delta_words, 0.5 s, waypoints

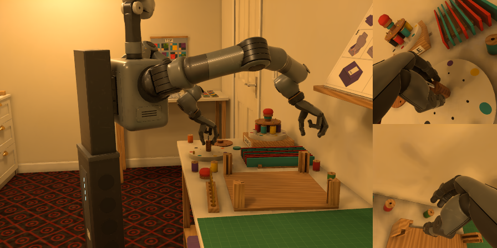R 481 376 1474, 0 100 0, 95 0 -33, 44, tips 16 17 124, 26 77 125, 6 77 125, -13 40 67. L 94 492 1791, -1 100 0, -97 -1 -26, 26, tips 17 -24 124, 25 -67 125, 6 -67 125, -13 -42 57. Base. Camera 560, 0 22 98, 100 2 0

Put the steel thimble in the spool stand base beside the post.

R right 1 open 1t500500500i501500500m500500500r500500499 L right 2 tipaway 1 ccw 64 open 6t500502500i501496500m500497500r500502509 B500500500
